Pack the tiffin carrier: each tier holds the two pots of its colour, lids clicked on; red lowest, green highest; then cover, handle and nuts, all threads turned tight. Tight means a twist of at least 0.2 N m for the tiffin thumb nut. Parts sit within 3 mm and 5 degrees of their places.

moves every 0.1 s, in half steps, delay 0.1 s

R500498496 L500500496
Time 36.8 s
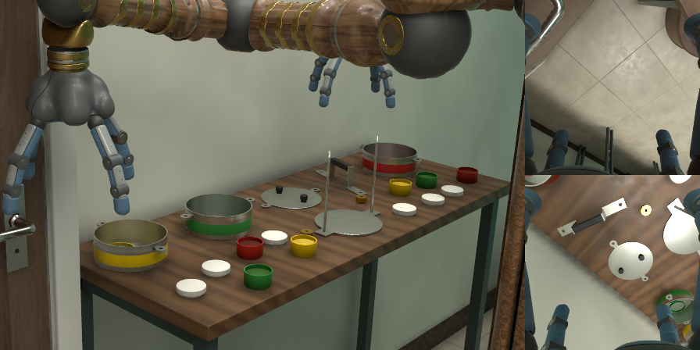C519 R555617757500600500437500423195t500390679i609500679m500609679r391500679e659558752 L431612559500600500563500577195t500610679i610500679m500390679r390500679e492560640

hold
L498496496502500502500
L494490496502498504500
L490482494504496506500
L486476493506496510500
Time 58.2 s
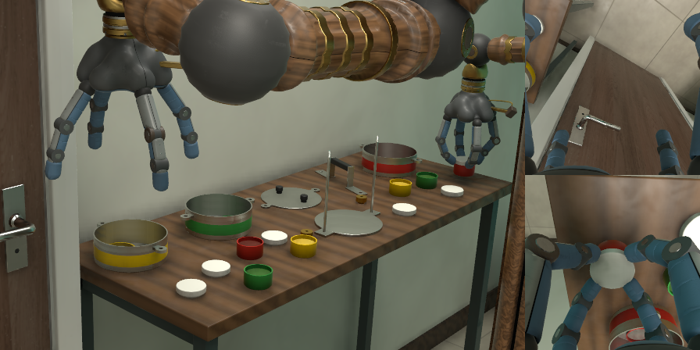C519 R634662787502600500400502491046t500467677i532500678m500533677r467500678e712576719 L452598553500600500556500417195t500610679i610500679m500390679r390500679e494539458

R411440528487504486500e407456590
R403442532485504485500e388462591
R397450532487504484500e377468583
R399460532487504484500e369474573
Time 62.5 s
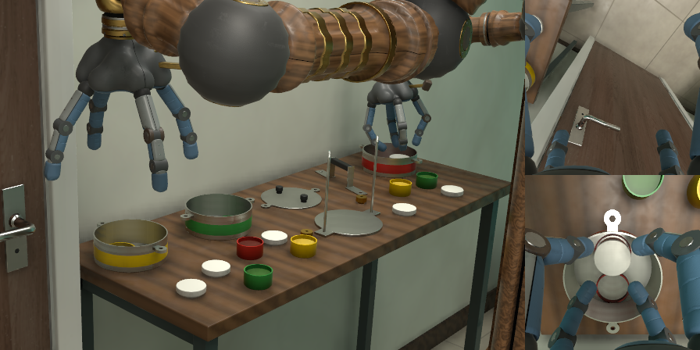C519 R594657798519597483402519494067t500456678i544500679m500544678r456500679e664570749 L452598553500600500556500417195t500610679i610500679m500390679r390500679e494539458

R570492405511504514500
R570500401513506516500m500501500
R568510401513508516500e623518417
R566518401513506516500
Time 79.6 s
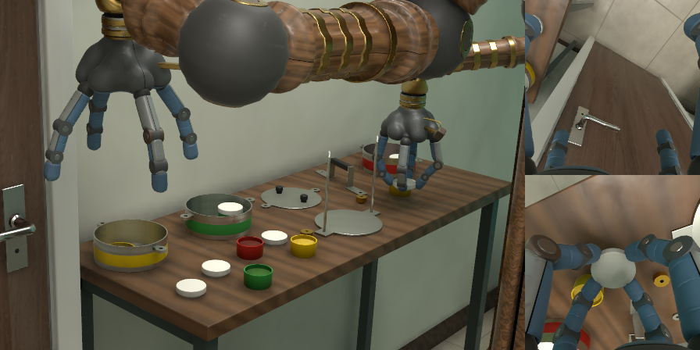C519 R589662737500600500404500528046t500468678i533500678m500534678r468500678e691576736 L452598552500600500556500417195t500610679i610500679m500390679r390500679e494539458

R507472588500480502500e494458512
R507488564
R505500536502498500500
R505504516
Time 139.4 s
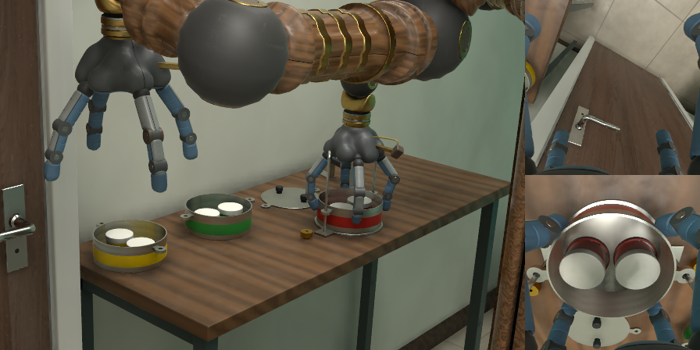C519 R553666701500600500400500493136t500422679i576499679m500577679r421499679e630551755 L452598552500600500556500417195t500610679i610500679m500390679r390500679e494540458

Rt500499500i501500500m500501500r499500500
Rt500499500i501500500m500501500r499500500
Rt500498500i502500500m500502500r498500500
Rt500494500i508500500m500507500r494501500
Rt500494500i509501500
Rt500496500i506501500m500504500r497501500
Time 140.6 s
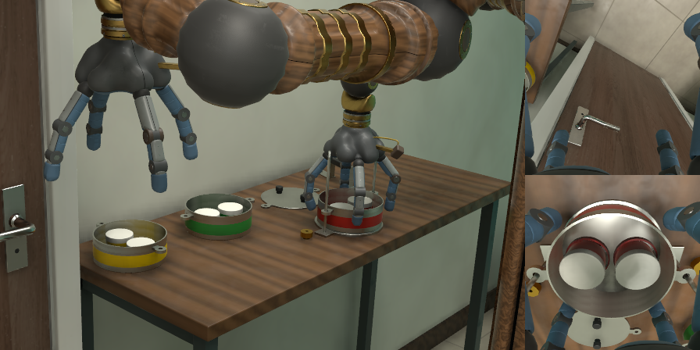C519 R553666701500600500400500493152t500414679i586500679m500586679r414500678e630551755 L452598552500600500556500417195t500610679i610500679m500390679r390500679e494540458

R502470500
R502450500
R502432500t500497500i503500500m500503500r497500500e508450500
R502408500e508432496
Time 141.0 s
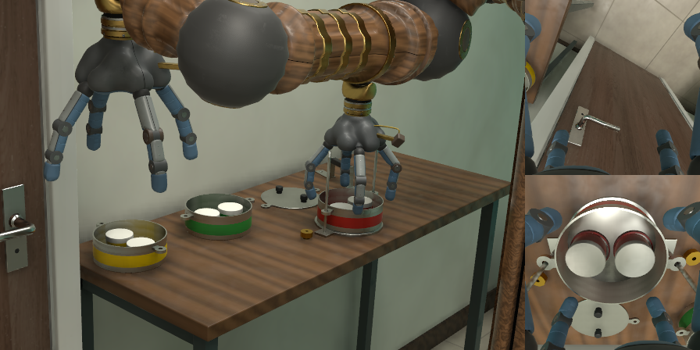C519 R553656701500600500400500493153t500413679i586500679m500586679r414500678e632544755 L452598552500600500556500417195t500610679i610500679m500390679r390500679e494539458

R500394496e510424494
R483410475e478444493
R460438452e436472493
R435472433e394500490
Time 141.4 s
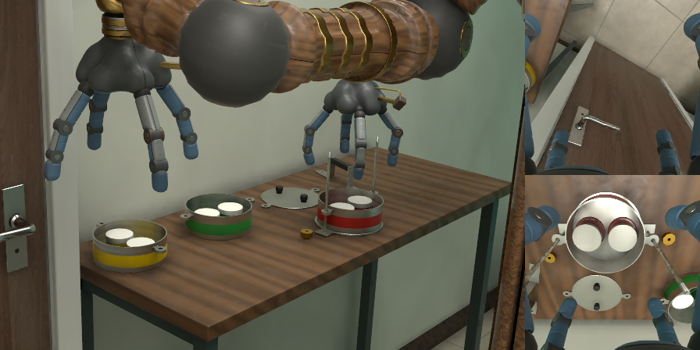C519 R549637696500600500400500493157t500411679i589500679m500588679r411500678e627531754 L452598552500600500556500417195t500610679i610500679m500390679r390500679e494539458

R417496421e367518483
R409508420e365526477
R409510422e369528467
R409510426e374528459
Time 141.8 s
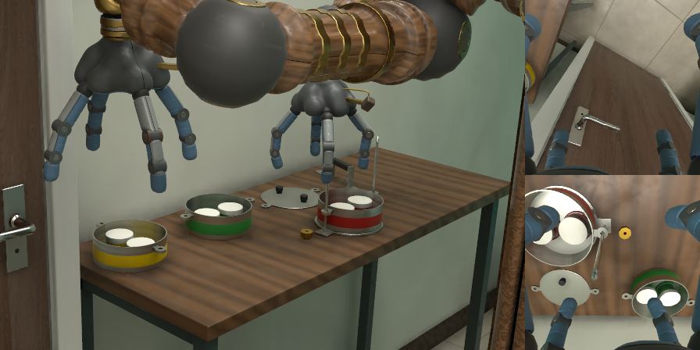C519 R531637680501600500400501493157t500411679i589500679m500588679r411500678e605534751 L452599552500600500556500417195t500610679i610500679m500390679r390500679e494539458

R405510432e384528455
R401512438e392530448
R398514442e398528444
R396514446e406526442
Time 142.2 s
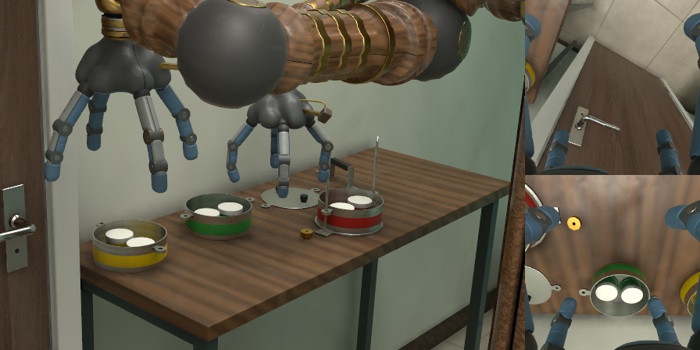C519 R509640665501600500400501493157t500411679i589500679m500588679r411500678e579540741 L452598552500600500556500417195t500610679i610500679m500390679r390500679e494539458

R396516450e411528435
R394518454e417532433
R390516458e421528429
R390518464e425524423
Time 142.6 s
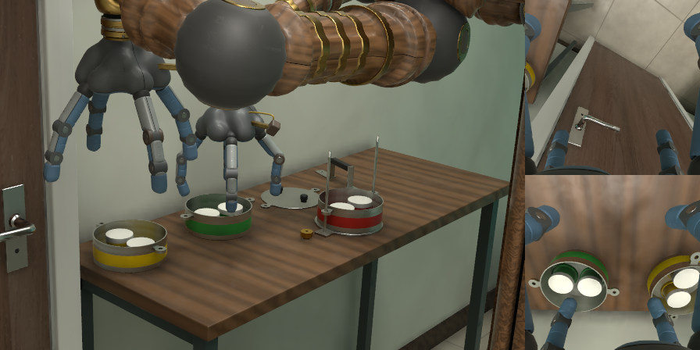C519 R485644654501600500400501493157t500411679i589500679m500588679r411500678e558546726 L452598552500600500556500417195t500610679i610500679m500390679r390500679e494540458

R391524468
R387522474
R387524480
R397526486e444532410
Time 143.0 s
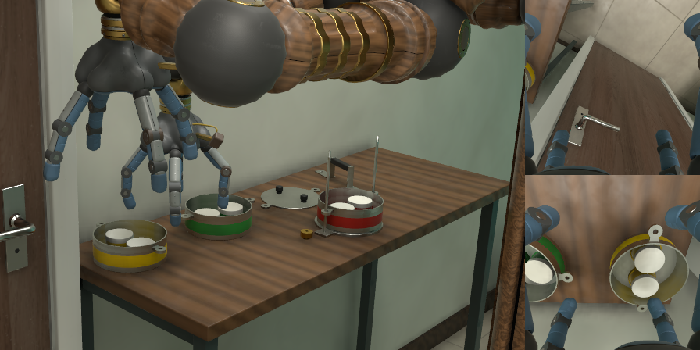C519 R459649646502600499400502493157t500411679i589500679m500588679r411500678e543553708 L452598552500600500556500417195t500610679i610500679m500390679r390500679e494539458

R412528494e453528414
R440526498
R468522503
R486512507
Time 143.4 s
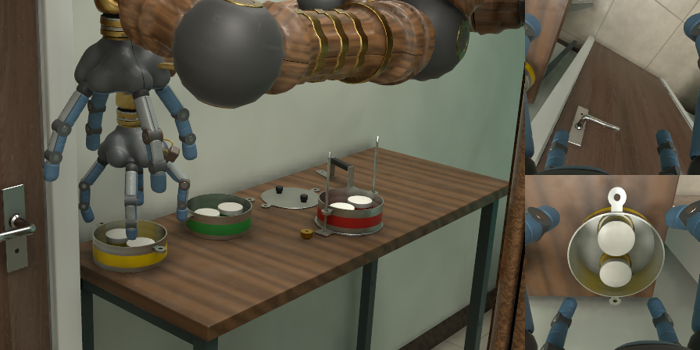C519 R441656644501600500400501493157t500411679i589500679m500588679r411500678e532560689 L452598552500600500556500417195t500610679i610500679m500390679r390500679e494539458

hold
hold
hold
R502512502500502500500
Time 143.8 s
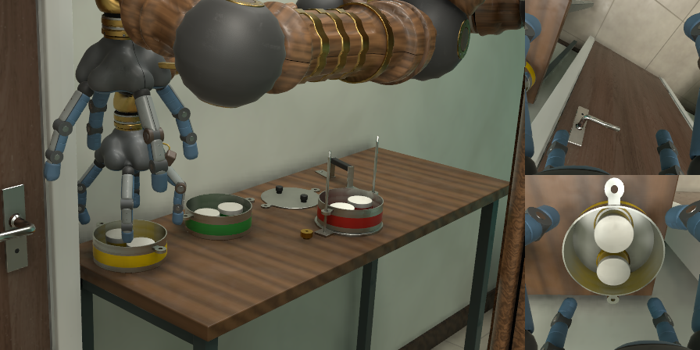C519 R441657644500600500400500493157t500411679i589500679m500588679r411500678e532560689 L452598552500600500556500417195t500610679i610500679m500390679r390500679e494539458

R502528502
R502540500
R502542500502500502500t500505500i497500500m500497500r504500500
R502534502t500511500i491500500m500492500r509500500
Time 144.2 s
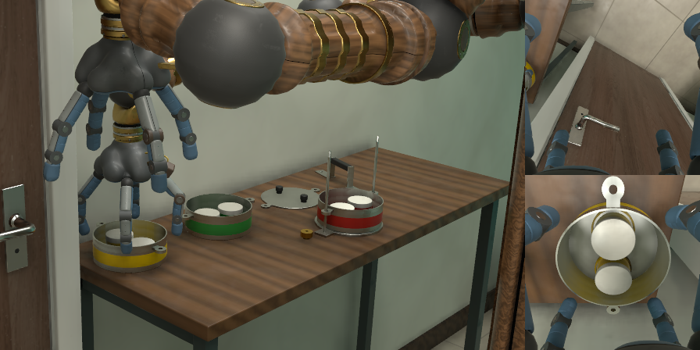C519 R440664644501600500400501494157t500411679i589500679m500588679r411500678e532564687 L452598552500600500556500417195t500610679i610500679m500390679r390500679e494539458

R504520502t500513500i488500500m500488500r513500500e495510486
R504508500i488500500m500488500r513500500
Rt500497500i496500500m500488500r511500500
Rt500506500i480500499m501480499r519500499
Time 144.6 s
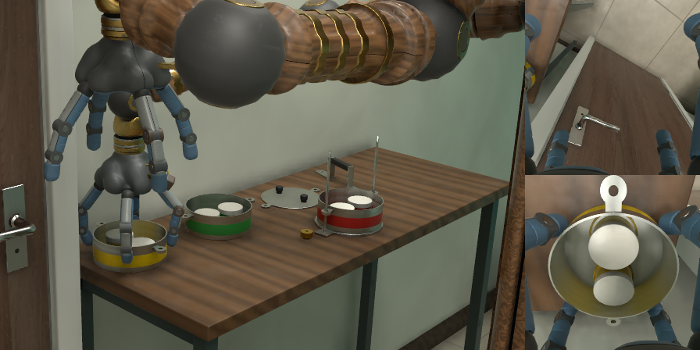C519 R440668645500600501400500494139t500422679i580500679m499580679r422500678e532567686 L452598552500600500556500417195t500610679i610500679m500390679r390500679e494539458

Rt500523498i459500494m501460494r539500494
Rt500537494i443501486m500446487r554502486
hold
R504494502
R504480502
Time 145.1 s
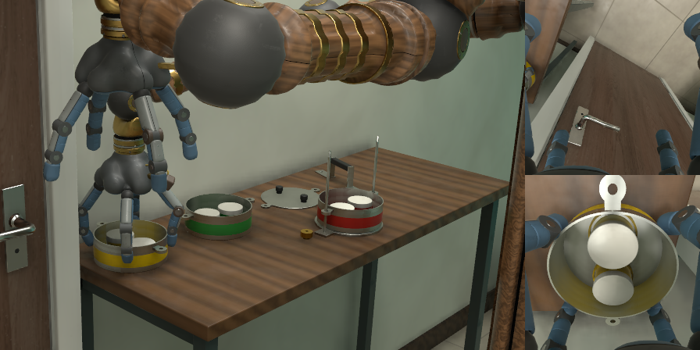C519 R440668645500600501400500494135t500422679i578499679m500577679r424499678e532567686 L452598552500600500556500417195t500610679i610500679m500390679r390500679e494539458

R510460504t500534495m501447487
R533436515500494500500
R559420528498486500500e529448573
R582416539498476500500e542442588
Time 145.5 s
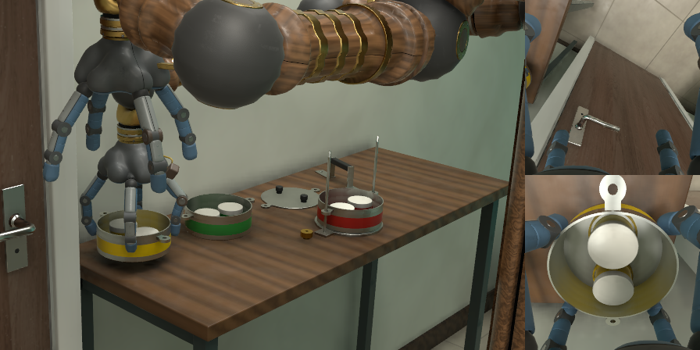C519 R443661646500600501400500492135t500422679i578499679m500577679r424499678e534562692 L452599552500600500556500417195t500610679i610500679m500390679r390500679e494539458

R596420546500466500500e556444594
R602426550500458498500e562448590
R604430550500452496500e565456581
R604434548500448496500e575458579
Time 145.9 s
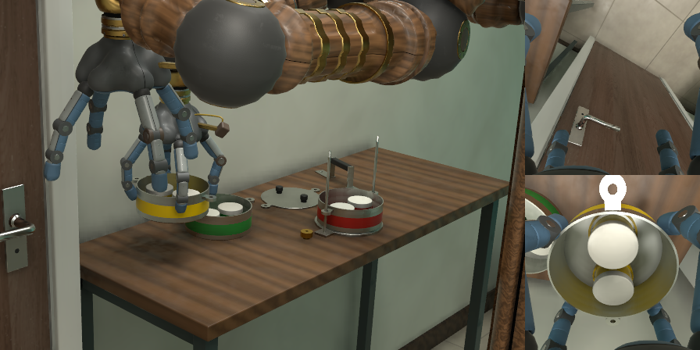C519 R463644656498600501405499468135t500422679i578499679m500577679r424499678e547549714 L452598553500600500556500417195t500610679i610500679m500390679r390500679e494539458

R606436550500446498500e579454573
R610442552500446496500i445500487r553501487e585458569
R608438552500444496500e587462563
R610444554500444496500e592466558
